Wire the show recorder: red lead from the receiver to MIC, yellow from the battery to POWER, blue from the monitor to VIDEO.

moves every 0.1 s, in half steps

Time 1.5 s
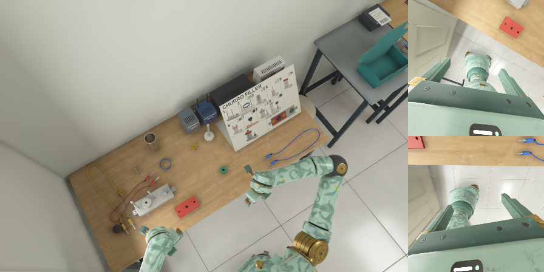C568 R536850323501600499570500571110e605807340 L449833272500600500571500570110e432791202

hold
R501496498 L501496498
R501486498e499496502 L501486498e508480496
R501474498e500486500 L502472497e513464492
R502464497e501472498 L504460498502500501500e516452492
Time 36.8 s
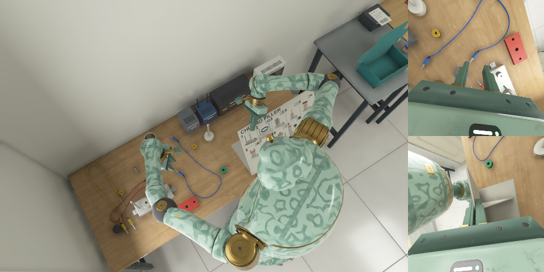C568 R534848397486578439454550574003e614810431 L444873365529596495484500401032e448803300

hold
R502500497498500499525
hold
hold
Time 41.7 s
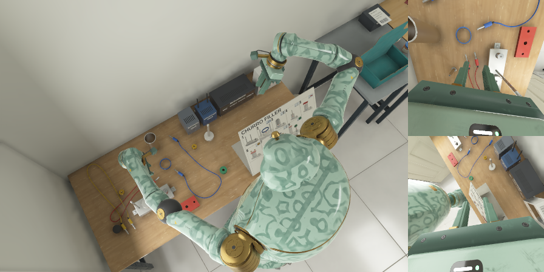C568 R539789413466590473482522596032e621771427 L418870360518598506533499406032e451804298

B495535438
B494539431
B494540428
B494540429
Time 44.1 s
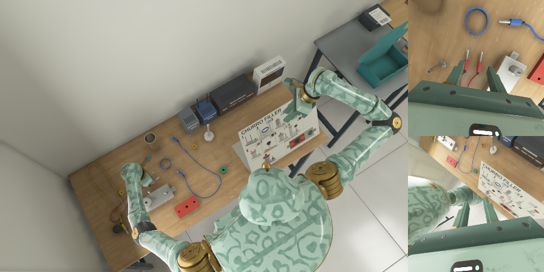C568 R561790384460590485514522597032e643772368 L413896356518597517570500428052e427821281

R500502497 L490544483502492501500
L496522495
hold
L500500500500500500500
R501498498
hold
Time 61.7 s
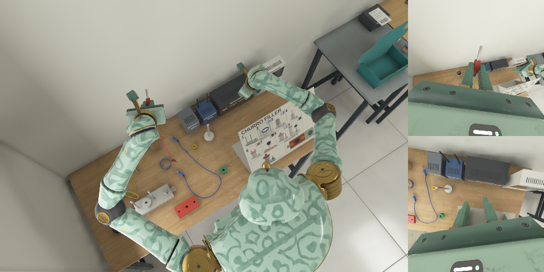C568 R525828435478594527561492579032e599797390 L445741379490565576599500513013e414754292

R471568526509512514500 L632516577
R471568523509512514500 L630520573
R470568521509512511500 L619520568
R470568518509512511500 L609520564
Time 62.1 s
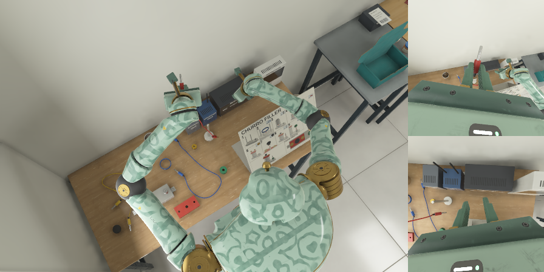C568 R519843440473590534568494573032e595806387 L471746394490565576599500513013e429750310

R470570518509512511500 L598518558
R471570516509512511500 L591516555
R473568513509512511500 L579514547e571502541
R476564510509510511500 L570512540e566506535
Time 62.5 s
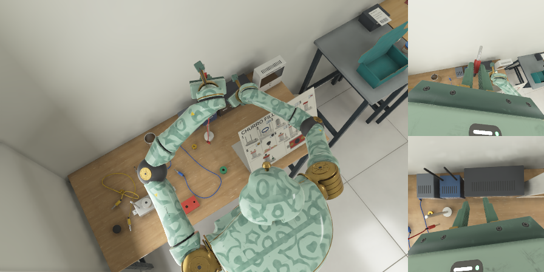C568 R513857444469586541575495566032e591813383 L489749406490565576599500513013e445748320

R477556508509510509500 L559510535
R481546506507508507500 L549510531
R483536503505506506500 L538516522500498500500
R488528503505504504500 L528524515497494500500
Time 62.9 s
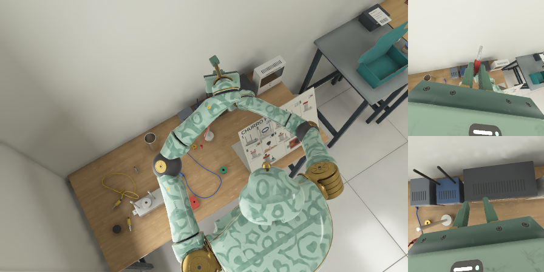C568 R509867445467583546578496562032e587818380 L499753412489565575599500514013e457749325

R492518501503502502500 L513540502496488499500
R497512500502502501500 L501558488494484498500
L488578472490480497500
R498500499 L477592456485476497500
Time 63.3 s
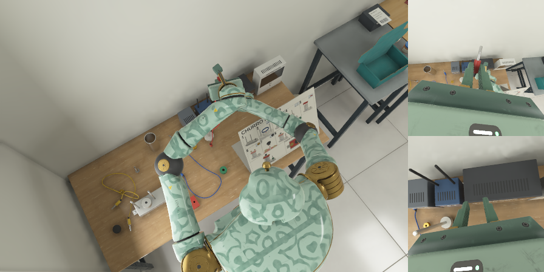C568 R509869445467582547579496561032e586819379 L499766408481569570597500526013e457753327

R498500499 L469604443484474496500
L466610434484472496500
L464610427485472494500
L463608424485472494500
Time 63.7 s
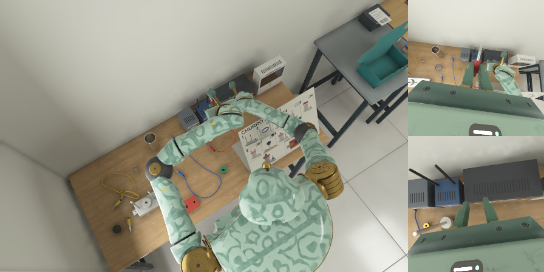C568 R508869445467582547579496561032e586819379 L492789395472576559590499544013e448759325

L463608422485472494500
L461606420485472494500
L461604420486474492500
L462604419487474491500e456536478
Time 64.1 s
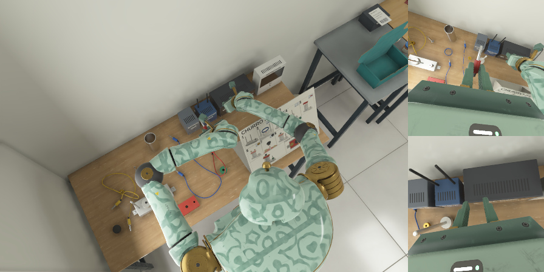C568 R508869445467582547579496561032e586819379 L485811378466582545580500560013e440763321

Re503500500 L466596421489476492500e461538479
L468584428490480493500e468532479
L473566441492482494500e474526481
L479558450492486494500
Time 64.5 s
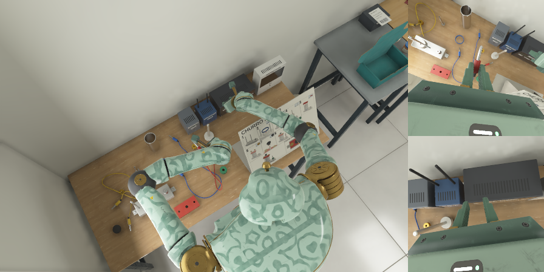C568 R508869445467582547579496561032e586819379 L479827365464587535570500571013e432771316

L486536468495492496500
L491522479497494498500
L497508490
hold
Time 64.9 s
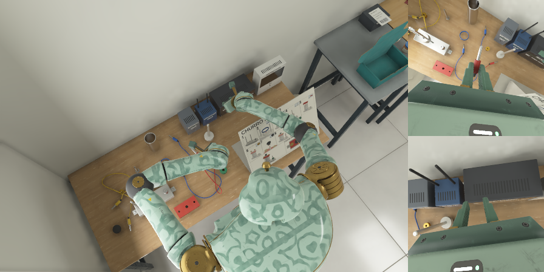C568 R508869445467582547579496561032e586819379 L477832361465588532568500573013e430773314

hold
hold
hold
R501494498500502500500
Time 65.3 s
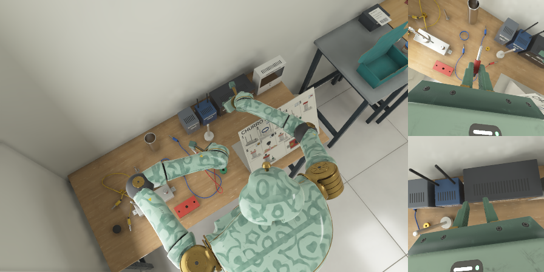C568 R508869445467582547579496561032e586819379 L477832361465588532568500573013e430773314

R501476496498512499500 L501496498498502499500
R498458489494522498500 L501494498498502496500
R491446471488534496500 L500490497496504495500
R485446452485542494500 L500484497495504494500
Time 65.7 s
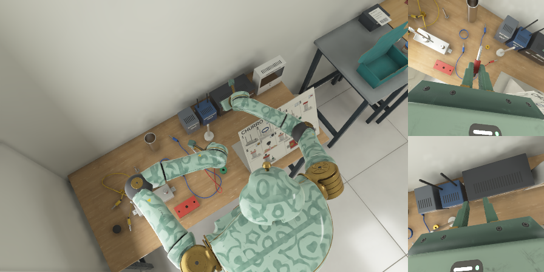C568 R508861441478585547589498546032e583819380 L477830361468589531570500572013e429773314

R479460433485546494500 L501480496493504493500
R472480419485550494500 L501478496491506491500
R466504407484548496500 L501476496491506491500
R460524398484546498500 L500474497493506493500
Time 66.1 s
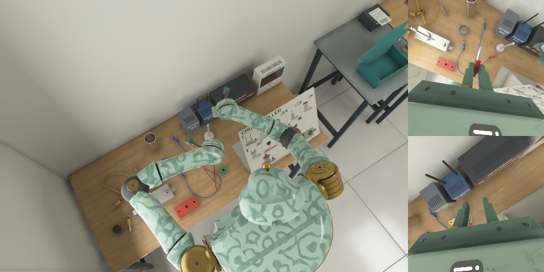C568 R502859424495591541599499513032e571822376 L477826360474593527572500569013e427771312

R460542395486542499500 L501476496494504495500
R462556402487538501500 L501478496494504495500
R467572409487534501500e456528451 L502478497494504495500
R470584419489528502500 L501480498495504494500
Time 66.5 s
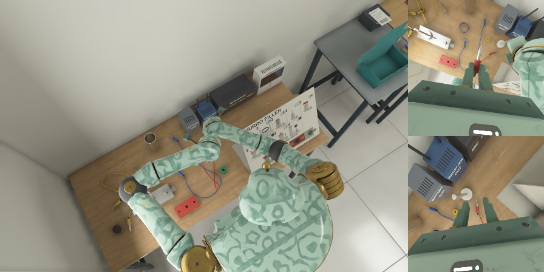C568 R494872404505594533599499487032e560829364 L477821360478595524575500567013e426768311

R475592435493522503500 L500484500
R478600445493518503500 L500488497497502498500
R485598462496512502500 L500492497
R490590476 L501494498498500499500
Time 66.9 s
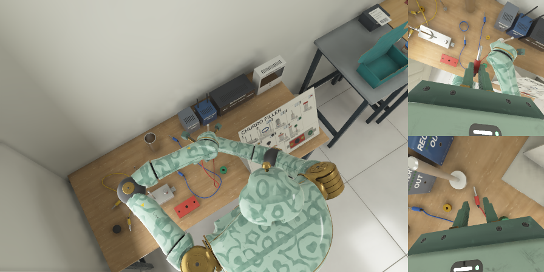C568 R490892394508596528597499475032e555832357 L477819359480596522575500566013e425767310

R497568488499502502500
R498544496
R500522500
hold
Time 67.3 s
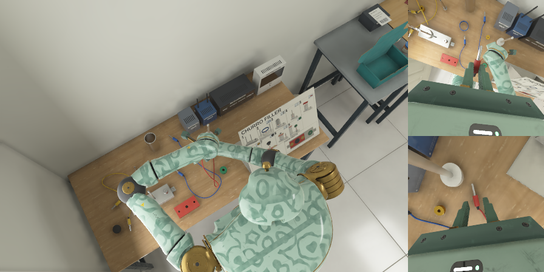C568 R490900393508596528597499474032e552832356 L477819360481596522575500566013e425767310

hold
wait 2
R501500498
R500506497
R498510496
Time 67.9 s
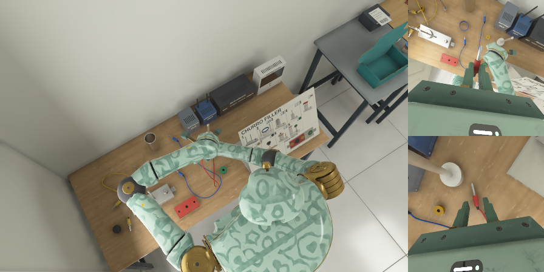C568 R490901393507596528597500475032e553833356 L477819360481596522575500566013e425767310

R496510495500498500500
R498510496
R500510497
R501510498
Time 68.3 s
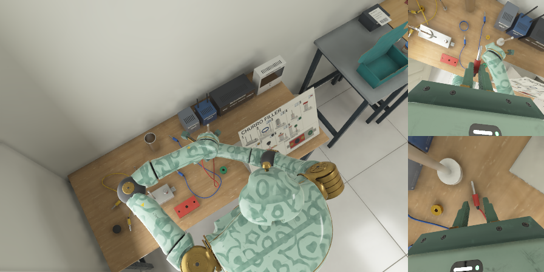C568 R489903392507596528597500475032e552832355 L477819360481596522575500566013e425767310

R500510500
R500510500
R500510500
R500510500
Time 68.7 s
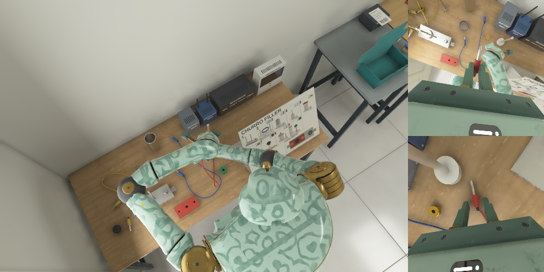C568 R489906392507596528597500475032e551832355 L477819360481596522575500566013e425767310

R500510500
R501510498
R501510498
R500500500
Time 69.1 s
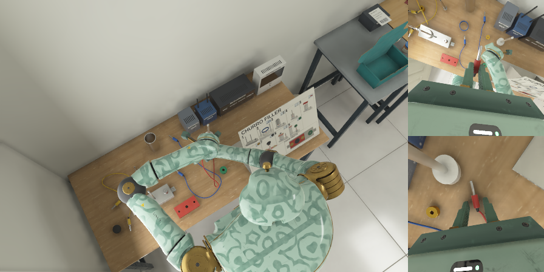C568 R489907392507596528597500475032e550832355 L477819359481596522575500566013e425767310

hold
hold
R501500498
hold
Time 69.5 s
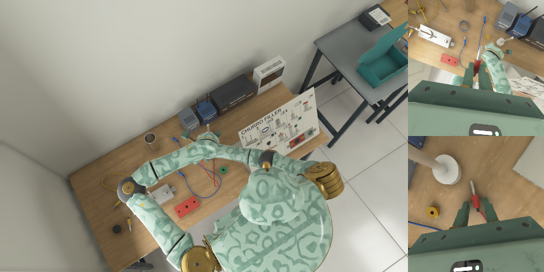C568 R489907393507596528597500475032e550832355 L477819359481596522575500566013e425767310

hold
hold
R501502498500500500468
hold
hold
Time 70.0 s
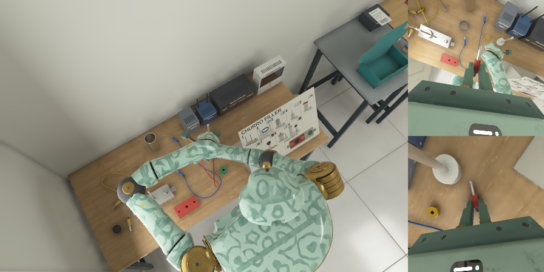C568 R489907392507596528597500475013e550832355 L477819359481596522575500566013e425767310

hold
hold
hold
R500476493503496500500 L501488498
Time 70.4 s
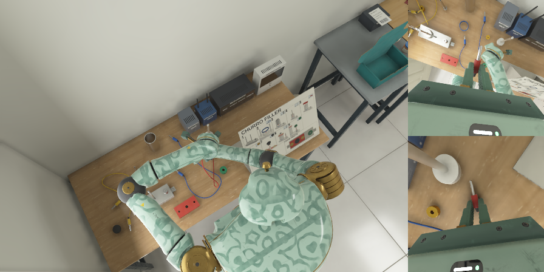C568 R489907392507596528597500476013e550832354 L477819359481596522575500566013e425767310

R499444487507492497500 L501476498500502500500
R500408497515482496500 L500466497499504502500
R501382513521472495500e533506512 L497462498496506502500
R503372527528464495500e537500524 L494460501496508502500
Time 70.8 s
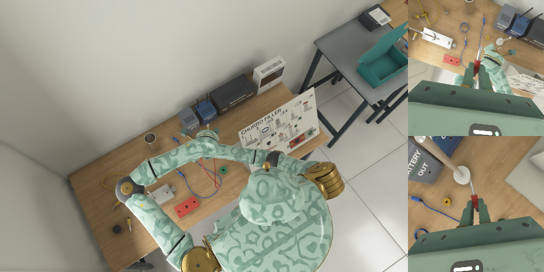C568 R489887393503592539600501491013e557835355 L477812359481596521577502563013e425762309

R503372537532462496500e537492534 L492462504496510502500
R505374545536458498500 L489464505496510502500
R504376550534458500500 L488466506496510502500
R505382551534458505500e553468560 L488468506495510504500
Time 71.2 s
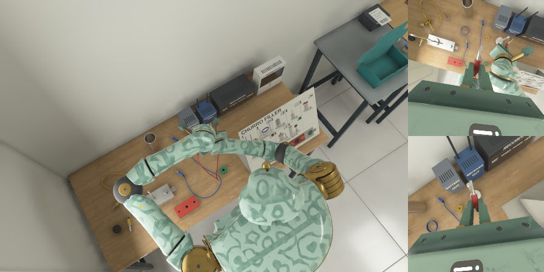C568 R490861402488580559598499521013e565832363 L474804360481596520582504557013e425757308

R503384551534456507500e561458566 L488468506495510504500
R503386551533456509500e568450566 L488468506495512504500
R504386550532456513500e573442563 L485468507495512504500
R502390548530458517500e579438554 L485470507495512504500
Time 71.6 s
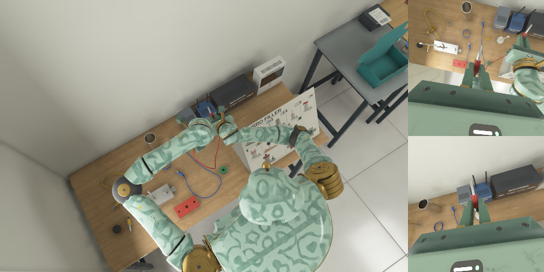C568 R490837412462562568586498550013e579822377 L471798362480596518586509550013e425754307

R502390548529456518500e582434547 L484470508495512504500
R503394547528456520500e584432538 L484470508495512504500
R505394548526456521500 L483468507496514505500
R503394547524454525500 L481464509496516505500
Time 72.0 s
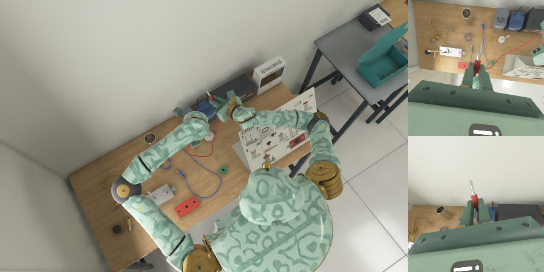C568 R491815422434542562567497574013e595809385 L468791364479596517591513540013e426751307

R504398542521456525500 L480464510494516505500
R505404541519458526500 L479466512494516505500
R506414536514464525500 L479468512495516506500e504492501
R506434529510474520500 L481472509496512505500e503498502
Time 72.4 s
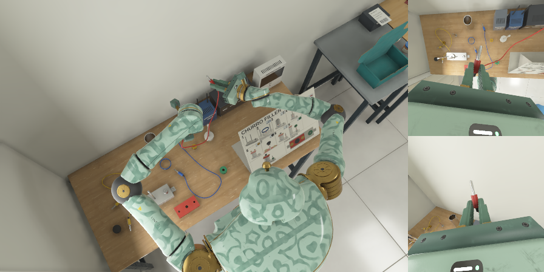C568 R491797430413522544545497589013e607796388 L464784366477596515594518529013e427748307

R504458518508482513500 L487480505496508505500e503498502
R503478510 L493490503e503494500
R502492504500498503500 L500496500500502500500
hold
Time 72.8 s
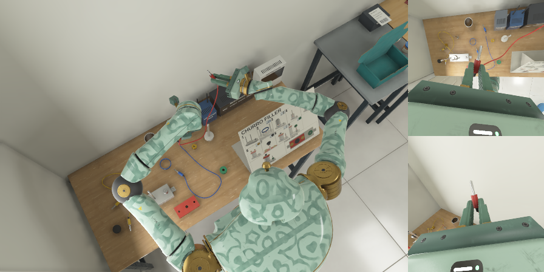C568 R492793432410518540540497592013e609792388 L462783367477596515595519526013e427747307

hold
L498500499
hold
B501497500
B503490501
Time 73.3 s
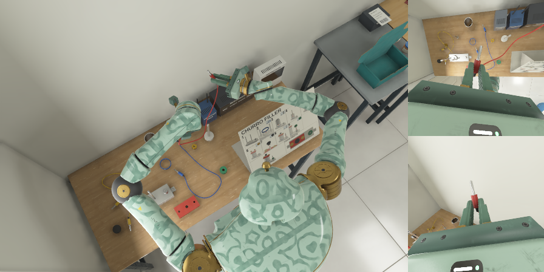C568 R492793432410518540540496592013e610792389 L462783367477596515595519526013e427748307

B505480503
B508470505
B510461506
B513453507
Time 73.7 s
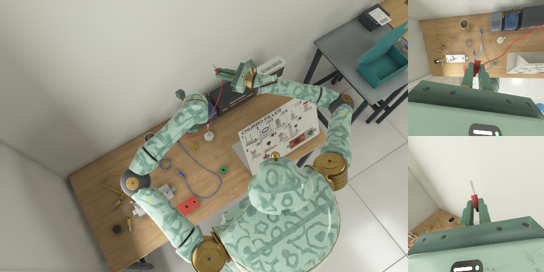C568 R498793440410518539539497592013e617792398 L469783375477596515594518527013e435748314

B514447508
B515444508
B516441509
B516441509
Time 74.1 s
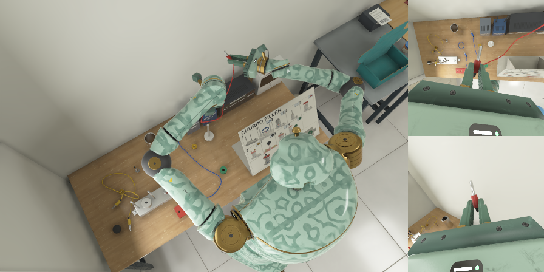C568 R511793457409518537537497593013e630792418 L484783391476596514594519530013e450748330

B516442508
B515445508
B513451507
B511459506
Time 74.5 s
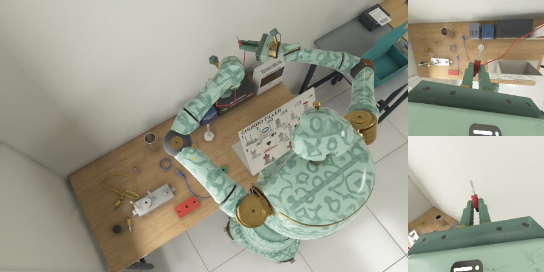C568 R523793474408517534534497594013e643792437 L498783408476596513593519532013e466748345

B509468505
B506477503
B503487502
hold
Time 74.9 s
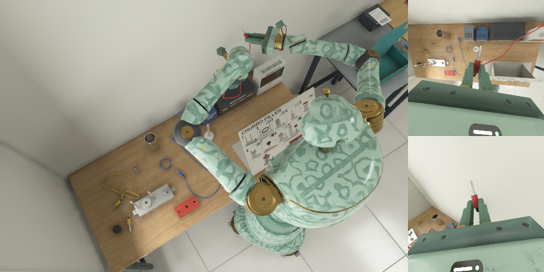C568 R528793482407517533533497594013e648792446 L503783415476596513593519533013e472748352

hold
hold
hold
hold
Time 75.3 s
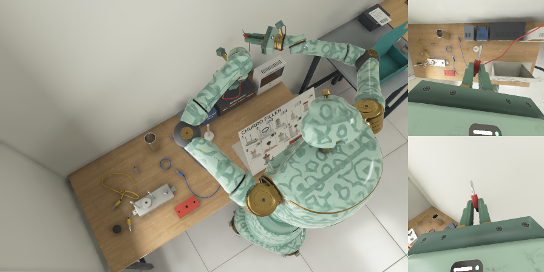C568 R528793481407518533533497594013e648792446 L503783414476596513593519533013e472748352

hold
R500498497
hold
hold
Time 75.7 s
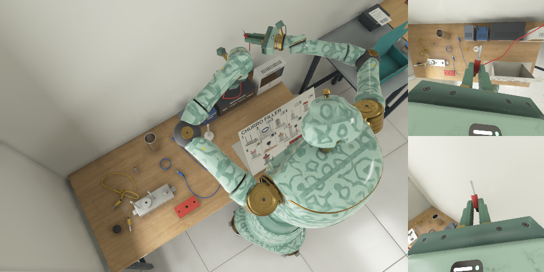C568 R528793481407518533533497594013e648792446 L503783414476596513593519533013e472748352

hold
hold
R501500498500500497500 L501502498
R500504497495500489500 L498516499500494500500
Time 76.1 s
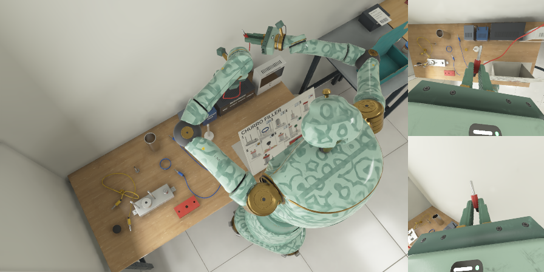C568 R528793481407518533533497594013e648791446 L503783415476596513593519533013e472748352

R499510494492498477500 L497536500501488498500
R498520489487496463500 L492574504501486498500
R498530482483496456500 L488610506503486500500e484580508
R496540475482496453500 L485628507503488500500e482602504
